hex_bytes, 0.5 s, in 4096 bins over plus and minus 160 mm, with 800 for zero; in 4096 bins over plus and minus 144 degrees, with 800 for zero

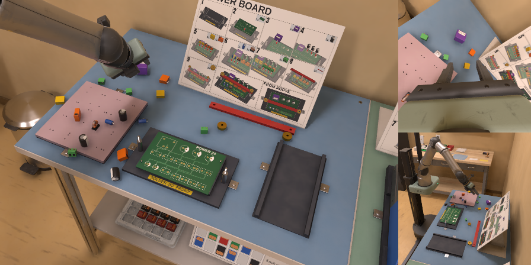R -139 636 776, 17 76 62, 84 -45 32, 55. Base. Camera 760, 4 76 65, 100 -6 0

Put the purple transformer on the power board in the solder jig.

B2C890C558947899157EF800800800
